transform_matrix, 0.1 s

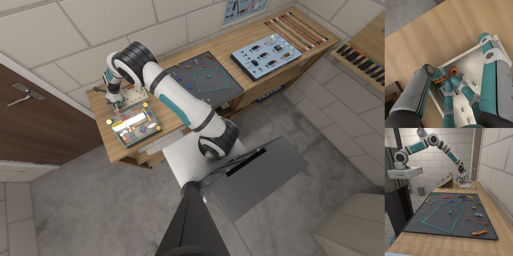R 682 369 47, 18 37 -91, 13 -93 -35, 14, tips 0 -16 146, 90 -29 145, 6 11 145, -10 13 146, -89 -29 145. Base. Camera -8 160 824, 31 -19 -93, -51 -86 0
matrix: 0.975 0.132 0.178 0.682 0.057 -0.926 0.373 0.369 0.214 -0.354 -0.911 0.047; gripper: 0.014; thumb: 0.000 -0.016 0.146; index: 0.090 -0.029 0.145; middle: 0.006 0.011 0.145; ring: -0.010 0.013 0.146; little: -0.089 -0.029 0.145
base: 0.000 0.000 0.000

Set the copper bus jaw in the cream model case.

matrix: 0.977 0.129 0.171 0.682 0.060 -0.930 0.363 0.369 0.206 -0.344 -0.916 0.061; gripper: 0.024; thumb: 0.000 -0.022 0.147; index: 0.102 -0.033 0.137; middle: 0.012 0.017 0.146; ring: -0.013 0.018 0.146; little: -0.102 -0.033 0.138
